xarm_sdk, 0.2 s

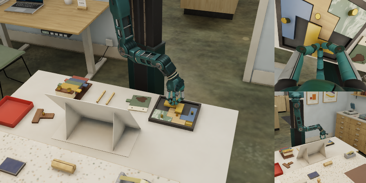R 89 383 894, 2 3 -100, 20 -98 -2, 6, tips 0 -9 152, 11 6 153, -11 6 152. Base. Camera 1158 1113 1995, -57 -54 -62, -66 75 -4
arm.set_servo_cartesian([88.5, 382.6, 894.2, -178.6, -1.7, 11.7])
arm.set_gripper_position(34)
arm.move_thumb(0.0, -9.2, 152.3)
arm.move_index(10.7, 6.2, 152.6)
arm.move_middle(-10.6, 6.1, 151.6)
base.move(0.0, 0.0, 0.0)

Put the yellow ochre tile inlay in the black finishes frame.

arm.set_servo_cartesian([88.5, 382.7, 891.1, -178.6, -1.7, 11.7])
arm.set_gripper_position(146)
arm.move_thumb(0.0, 16.0, 135.9)
arm.move_index(-21.3, -12.8, 125.7)
arm.move_middle(19.2, -10.8, 126.8)
